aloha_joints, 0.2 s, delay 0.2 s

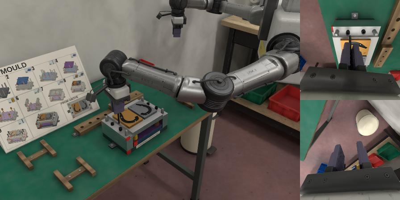R joints 86 44 -75 103 90 -102 43, 521 -217 187, 0 0 -100, 27 -96 0, 31. L joints 82 52 -65 57 76 -104 50, 612 526 178, -1 -1 -100, 73 -68 0, 6. Torso joints 267. Base. Camera 321 1276 754, 19 -81 -56, -97 -23 1
[1.437, 0.900, -1.130, 0.988, 1.322, -1.811, 0.865, 0.06, 1.493, 0.769, -1.307, 1.802, 1.566, -1.787, 0.758, 0.33, 0.267, 0.000, 0.000, 0.000]

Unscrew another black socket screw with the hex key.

[1.489, 0.873, -1.215, 0.945, 1.353, -1.790, -0.020, 0.00, 1.496, 0.768, -1.306, 1.801, 1.568, -1.790, 0.757, 0.33, 0.265, 0.000, 0.000, 0.000]
